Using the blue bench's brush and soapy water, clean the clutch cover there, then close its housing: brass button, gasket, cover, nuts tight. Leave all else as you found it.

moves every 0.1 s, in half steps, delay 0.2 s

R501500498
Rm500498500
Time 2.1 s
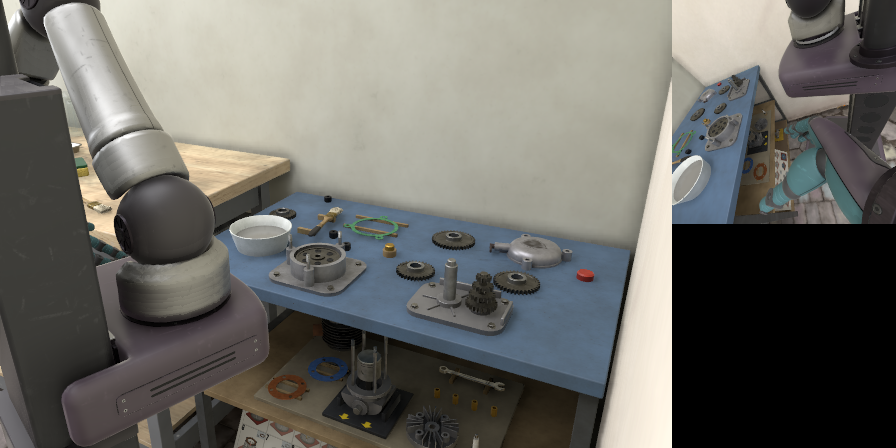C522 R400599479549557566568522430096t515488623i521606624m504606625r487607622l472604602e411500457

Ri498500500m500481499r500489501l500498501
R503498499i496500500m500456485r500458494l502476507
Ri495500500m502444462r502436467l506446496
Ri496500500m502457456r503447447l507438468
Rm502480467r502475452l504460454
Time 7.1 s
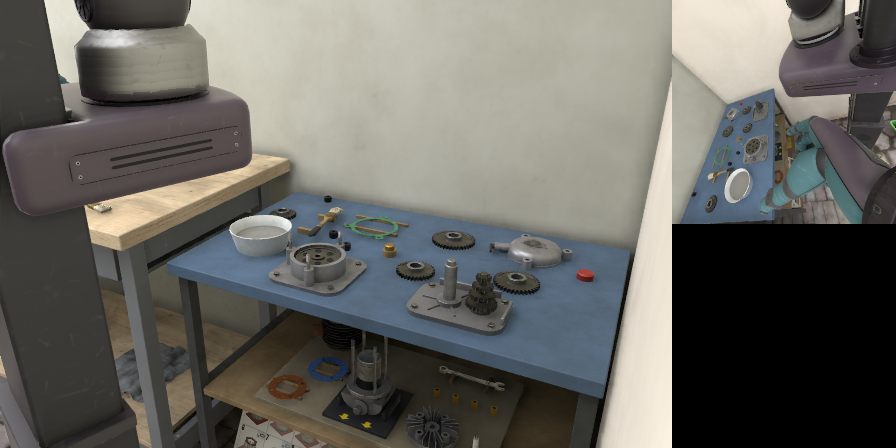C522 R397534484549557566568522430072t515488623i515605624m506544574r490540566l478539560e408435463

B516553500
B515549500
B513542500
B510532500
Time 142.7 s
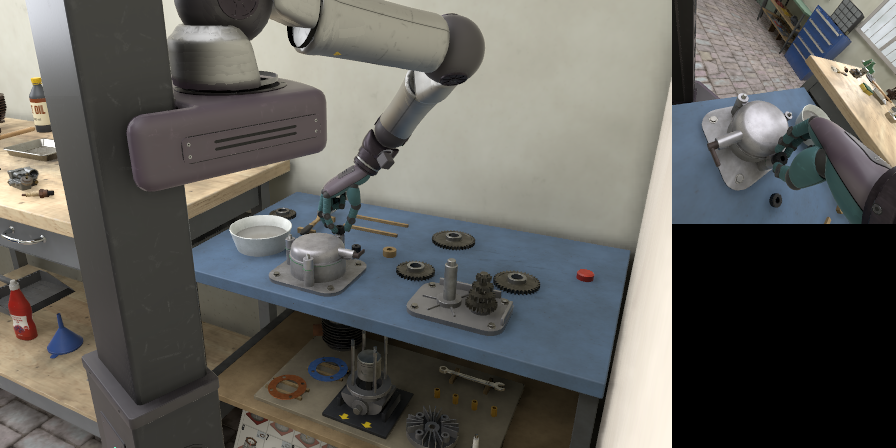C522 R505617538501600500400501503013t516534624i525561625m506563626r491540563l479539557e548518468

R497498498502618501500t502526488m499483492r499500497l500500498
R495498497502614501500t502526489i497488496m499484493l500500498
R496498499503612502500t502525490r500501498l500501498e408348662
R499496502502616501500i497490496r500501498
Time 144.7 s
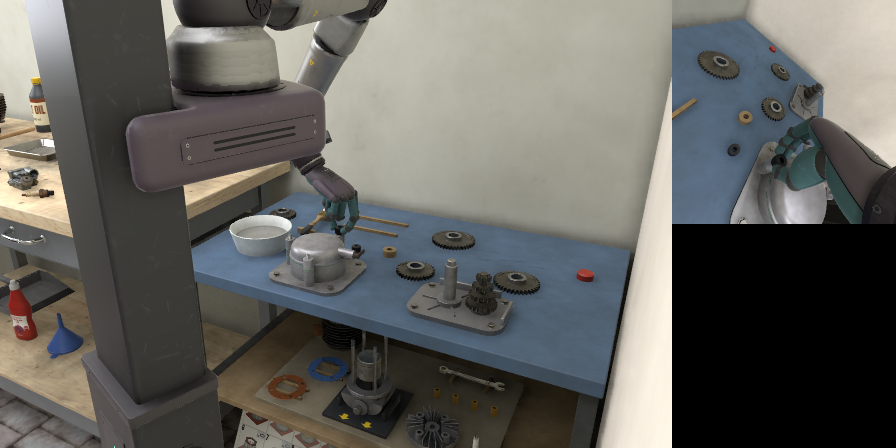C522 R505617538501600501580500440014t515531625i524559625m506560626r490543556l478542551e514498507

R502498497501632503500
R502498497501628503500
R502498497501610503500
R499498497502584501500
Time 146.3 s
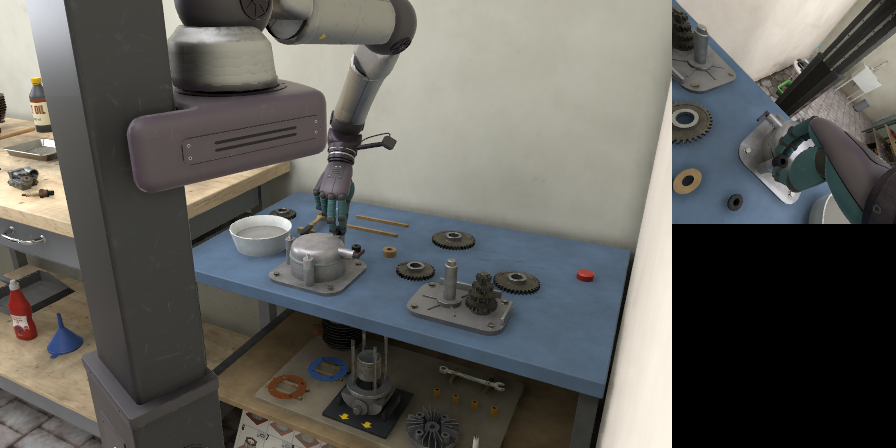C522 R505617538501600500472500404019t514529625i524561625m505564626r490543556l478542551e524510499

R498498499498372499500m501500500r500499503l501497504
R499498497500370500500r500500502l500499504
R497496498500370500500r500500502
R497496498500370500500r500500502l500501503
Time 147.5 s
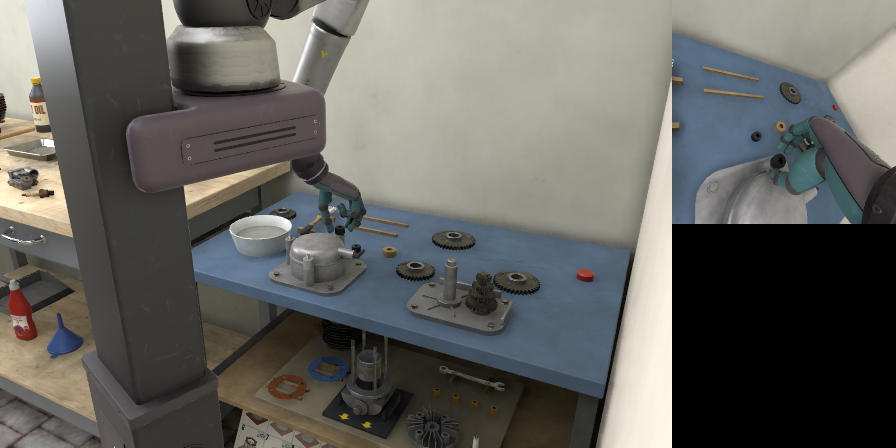C522 R504617538500600500594500533028t515525625i524568626m506568625r490541565l479539560e514485506

R499498497502370501500
R499498497502370501500e601504418
R501498496502370501500e630530383
R502498497502372501500
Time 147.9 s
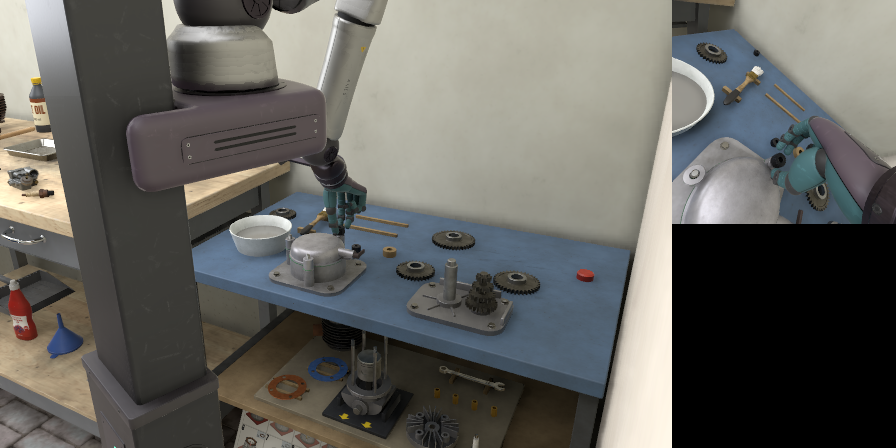C522 R504617538500600499535501594028t515525625i524568626m506568625r490540566l479539560e522481500

R507498497503380499500
R514498500503386499500e618648319
R519496503504388498500e576664348
R517494507503382502500e529652411
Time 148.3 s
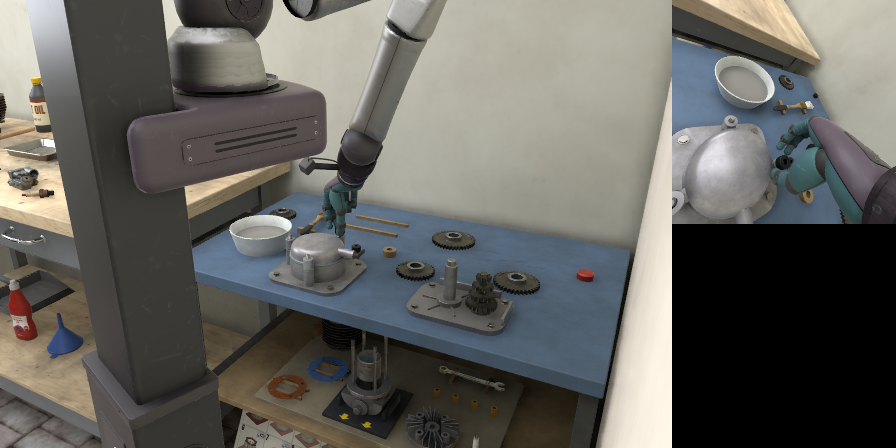C522 R502617537499600498460501592028t515525625i524568626m506568625r490540566l479539560e544489479

R511494505502376504500e491614484
R503496502501370503500e467576545
R500496500499368502500
R497498501499368502500
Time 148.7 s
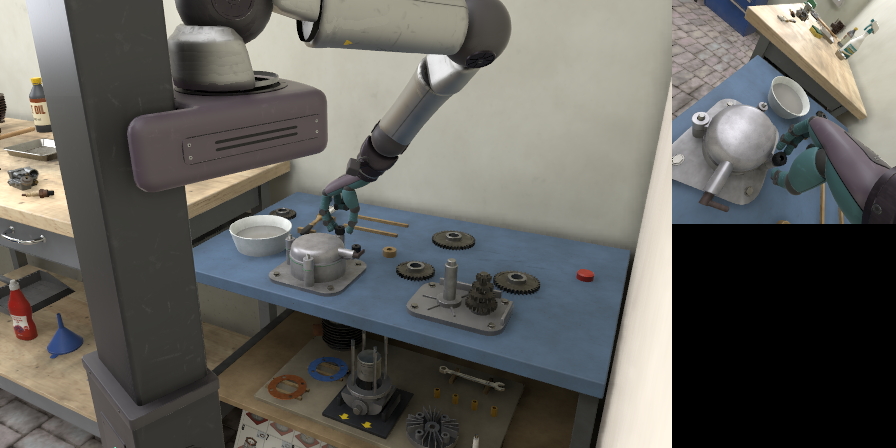C522 R505617538501600500410501544028t515525625i524568626m506568625r490540566l479539560e552513461

R497498501499380502500
R497496501499400502500
R498496499498430499500
R501496498498460499500
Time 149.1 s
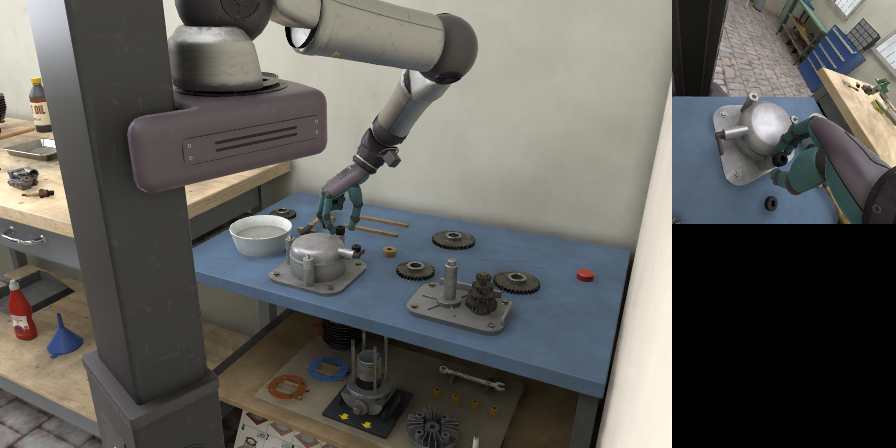C522 R505617538500600501405500470028t515525625i523568626m506568625r490540566l479539560e543518476

R501498498
hold
hold
hold
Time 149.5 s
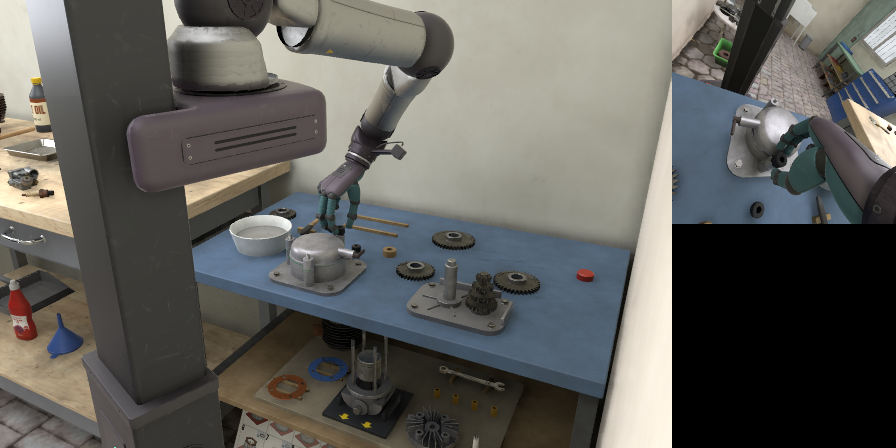C522 R505616538500600500419500442028t515525625i523568626m506568625r490540566l479539560e538518484

R498500499500504500500t500506500i500494500m500495500e501508491
R498500499500510500500
R498500499500522500500i500494500m500495500
R499502497500534500500t500505500i500494500m500494500
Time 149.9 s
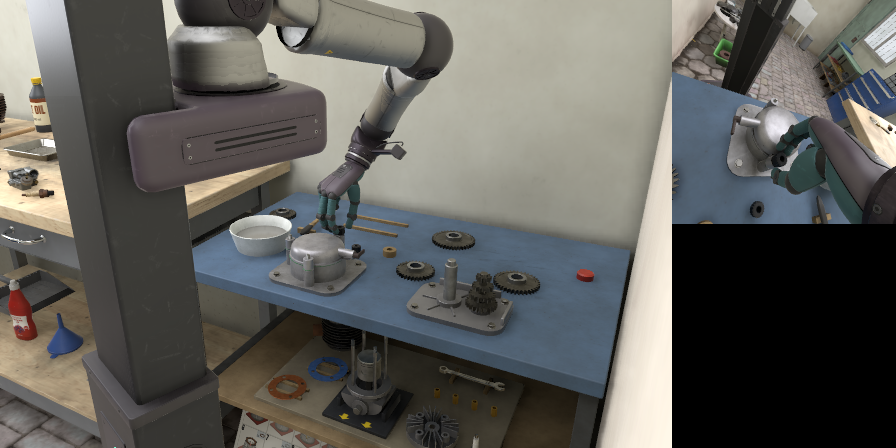C522 R505616538500600500419500442024t515528625i524566626m506566625r490540566l479539560e537518484

R501500498503560499500t500503500i500498500m500499500
R501500498503584499500t502515495i499492497m500492497r500501499l500501499
R502500497503606499500t504530487i497485494m499486493r500500497l500500497e558496407
R501500496502620501500t504532484i497482492m499483491l501500497
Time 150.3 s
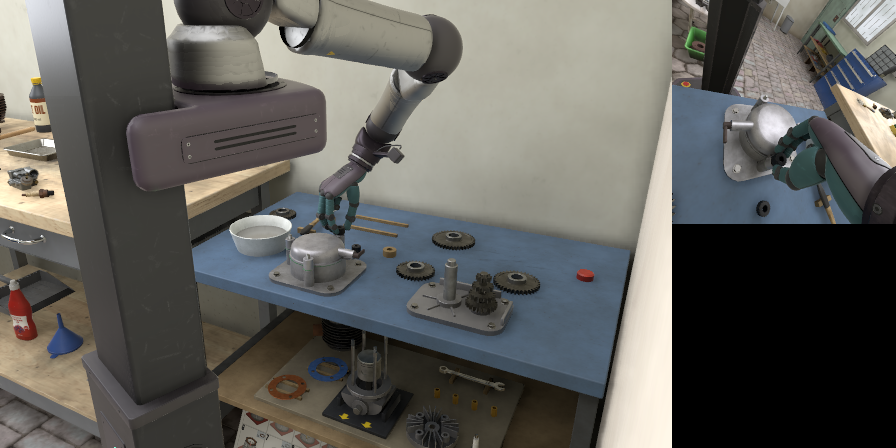C522 R504617538500600500409500457017t514531625i524562626m506563626r490540566l479539560e540519480

R499498497502628501500t504529486i497483493m499484492r500500497l501500497
R499498497502630501500t504530486i497481493m499483492r500500497l501501497
R498498499502626501500t505531486i496482493
R497498498502620501500r500500497l500500498
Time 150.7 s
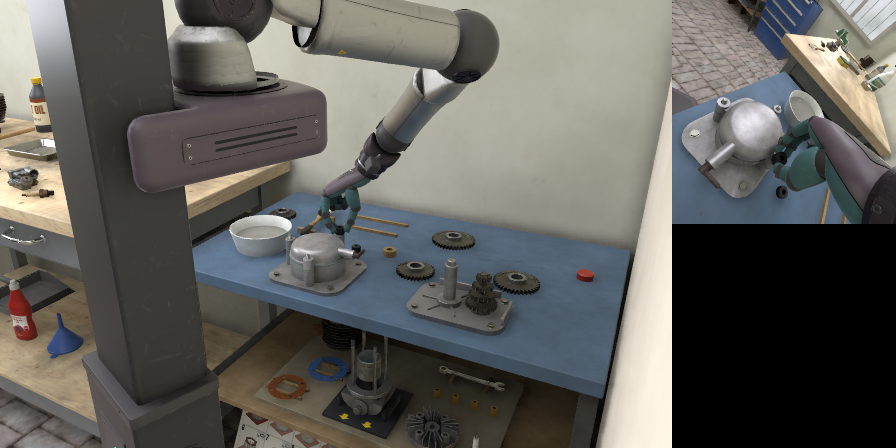C522 R505617538501600500403501523013t515534624i525561625m506562625r490540563l479539557e550516464

R494498498501614503500t505530487i495484494m500484493r500500497l500500498
R496498499502612504500t505529487i496484494m500486493l500500498e407354659
R496496502502616501500t505528488i497485494r500501497l500501498e378386666
R499496502501622498500t506528489i498486495m499486494
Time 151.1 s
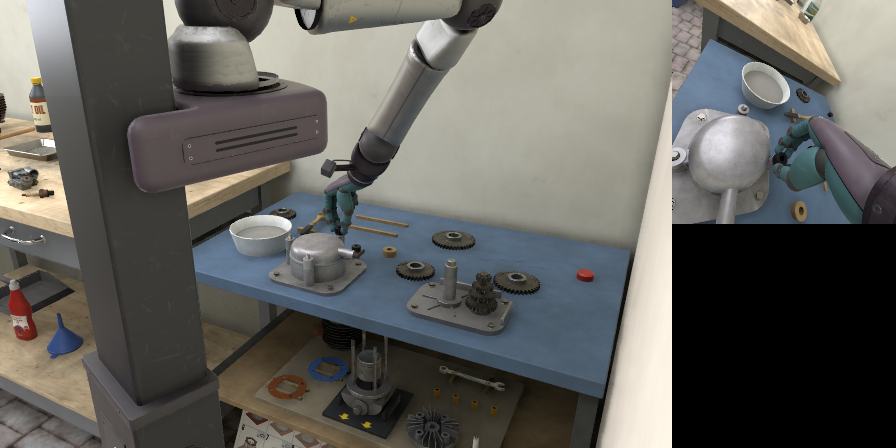C522 R504617538500600499442501581013t514534624i524560625m506562625r490540560l479540554e550498468

R501496503501628496500t506527489m499487494l500501499
R502496501501630496500r500501499l500501499
R502498501499632497500t506526490m500488495
R502498501499632497500t505526490i497488495m500489495r500501499l500501499e417514562
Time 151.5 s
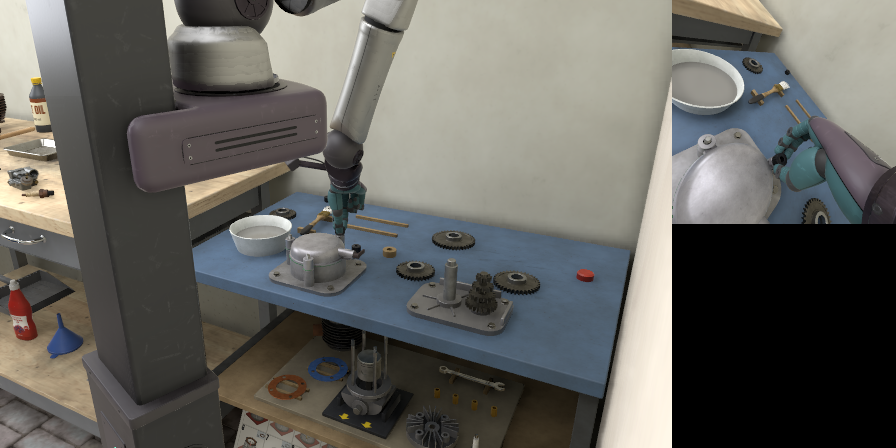C522 R504617538498600500518500598013t514533624i524560625m505561625r490541557l478541552e531483492

R500498500498632499500t504525490m500490495r499501499
R500498500498630499500t503525491i498488496m500491496r499502499e457530531
R500498500498630499500m500492496
R500498500498632499500
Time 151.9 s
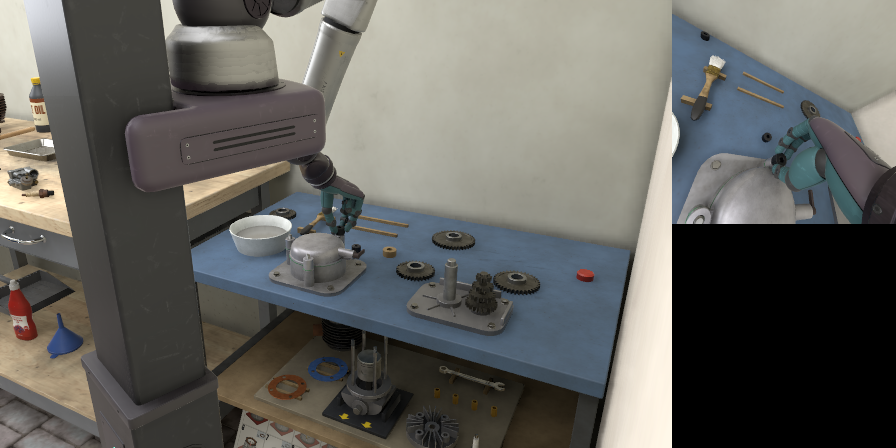C522 R504617538499600501582500557014t515532624i523560625m505560625r490542556l478542551e517484504

R500498500500632500500
R500498500499632502500t503524491i497491496m500493497
R500498500499632502500m500494497
R500498500499632502500t504523492
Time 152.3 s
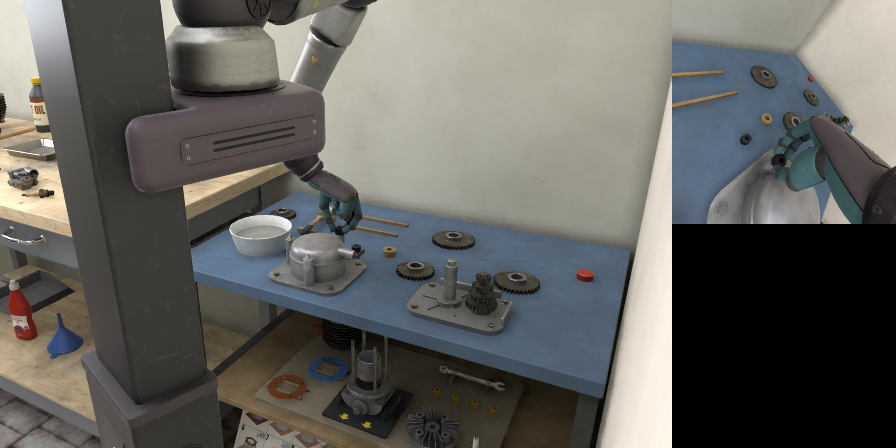C522 R504617538501600501599499484013t514531625i524559625m505560625r490543556l478542551e513491507

R500498500501632503500t504524492m500493497
R501498498502632501500t505527490i499490496m500492496
R501498498502632501500
R501498498501632503500
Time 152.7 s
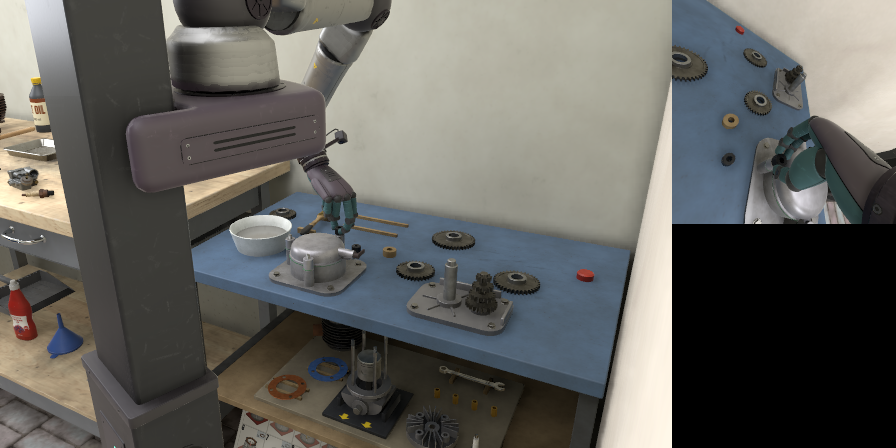C522 R504617538501600500559500420014t514531624i523560625m505560625r490543556l478542551e515501506

R501498498501624503500
R501498498501604503500
R501498498502576501500
R501498498502544501500
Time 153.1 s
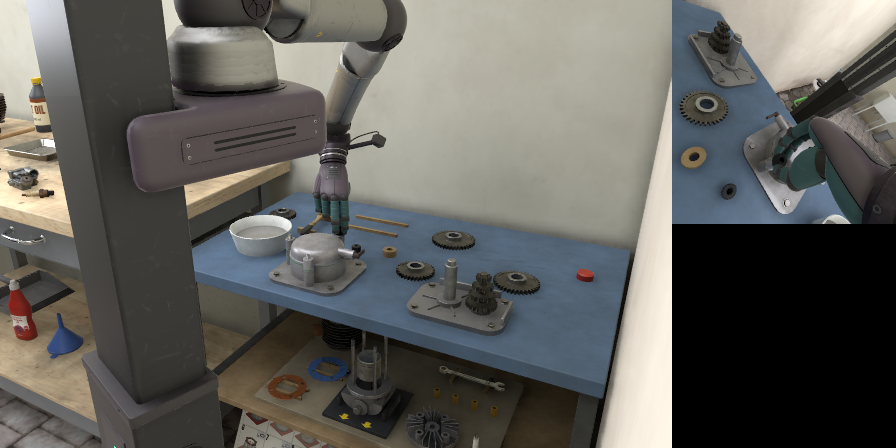C522 R504617538501600500489500401013t514532624i524559625m506561625r490543556l478542551e521509502

Ri497489496m500490496
hold
hold
R500498500502496501500t505521493i498491497m500492497
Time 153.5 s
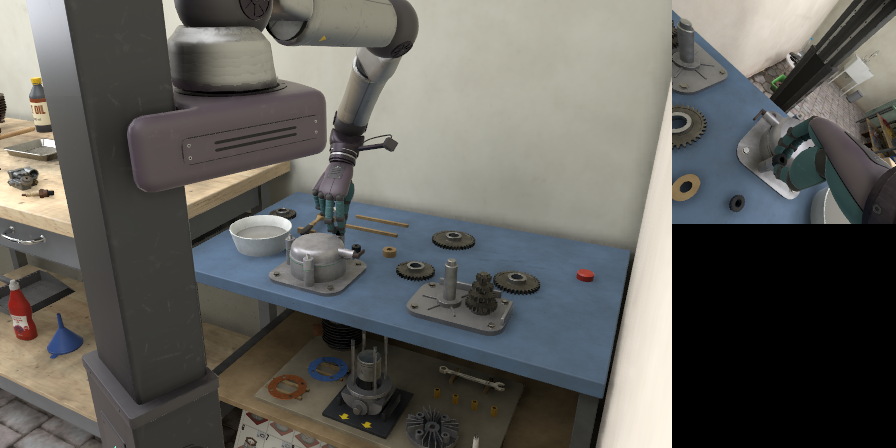C522 R505617538501600500464500407013t513532624i524559625m506561625r490543556l478542551e525511498

R500498500502490501500t502508498i500496499m500497499
R500498500502480501500t500499500i500501500m500501500
R500498500502466501500t500497500i500503500m500503500
R500498500502442501500t500496500i500505500m500505500
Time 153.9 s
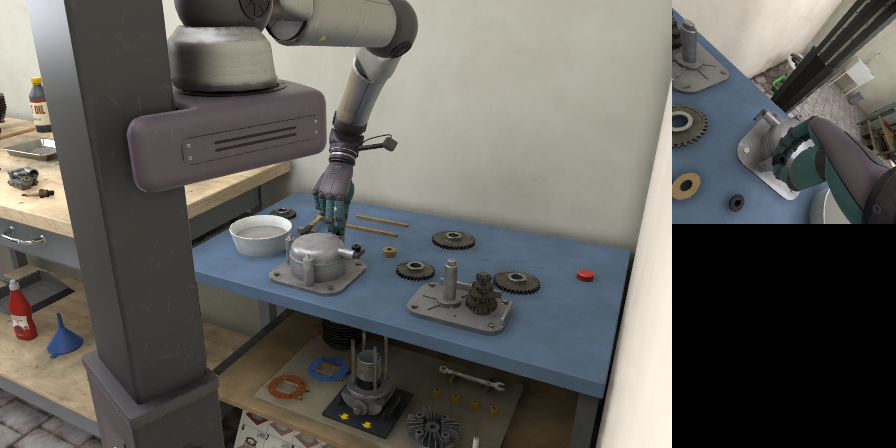C522 R505617538501600500467500406015t513531624i524560625m505562625r490543556l478542551e525511498

R497498501502416501500t501494500i500507500m500507500r500499502l500499501
R496498499500394500500t502496500i500505500m501505500r500498506l501498505
R496498499500380500500m501501500r500498504l500498504
R497498498500372500500t501500500r500499507l501498506
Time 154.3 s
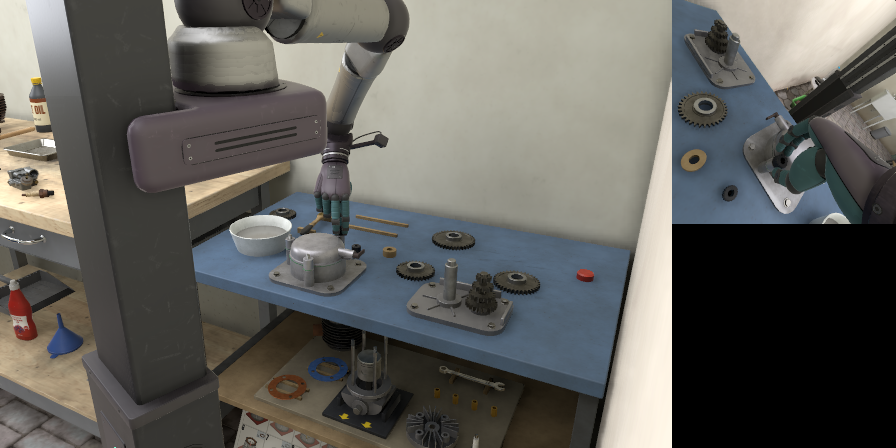C522 R505617538500600500495500400024t513527625i524565625m505566625r490543556l478542551e522509501

R498496499500370500500m500499500r500499505
R498496499500370500500r500499505l501500504
R498496499501370498500r500500502l500500502
R498496496501370498500r500500501
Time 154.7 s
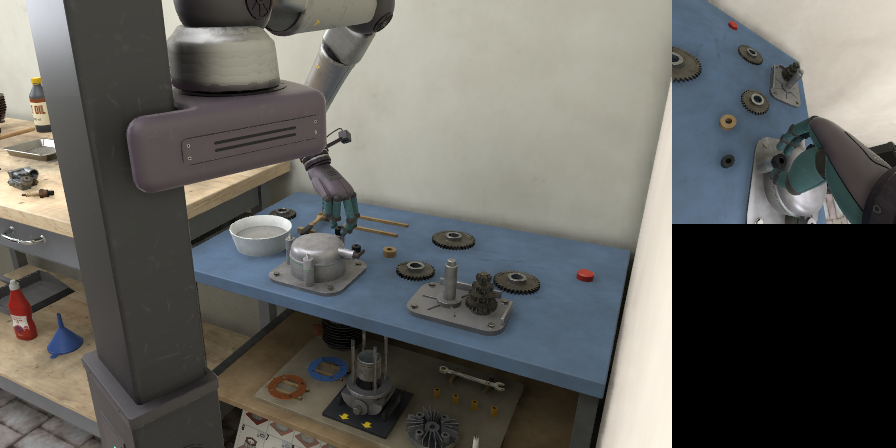C522 R505617539500600500570500429028t515525625i523568625m506568625r490540564l479539558e516502506

R498496496501372498500
R498498496500372500500
R498498496500372500500e503454492
R498498496500370500500
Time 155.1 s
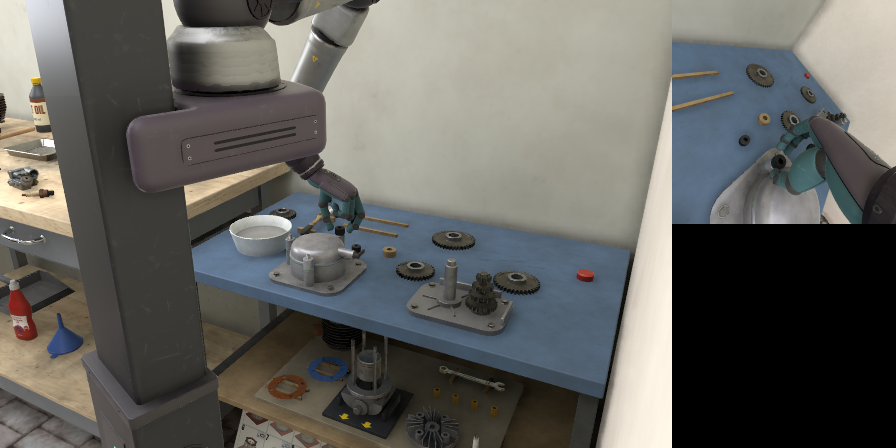C522 R505616539500600500600500498028t515525625i523568625m506568625r490540566l478539559e514492507

R498498496501370498500e534468475
R498498496501370498500
R501498496500370500500
R499498497502370501500
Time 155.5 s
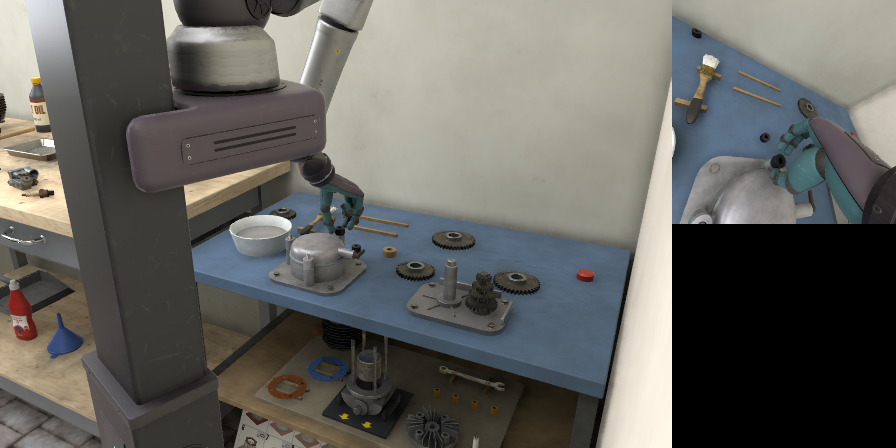C522 R504616539500600500579500561028t515525625i523568625m506568625r490540566l478539559e515484505

R501498496502370501500e602504417
R501498496502372501500e630530383
R502500497502374501500
R507498500502380501500
